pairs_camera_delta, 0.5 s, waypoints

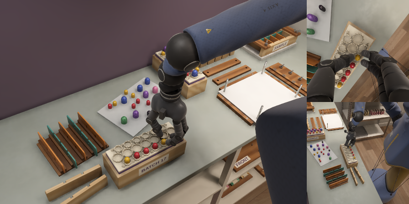R 40 109 958, -4 72 69, 87 36 -32, 18, tips 0 -21 177, 15 19 178, -15 19 178. Camera 866, 4 -72 -69

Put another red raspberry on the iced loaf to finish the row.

position x=-17 y=-80 z=+33 rotation rx=+0.4 ry=-9.2 rz=-8.6 thumb thumb_x=+0 thumb_y=+1 thumb_z=+0 index index_x=+0 index_y=+0 index_z=+0 middle middle_x=+0 middle_y=+0 middle_z=+0
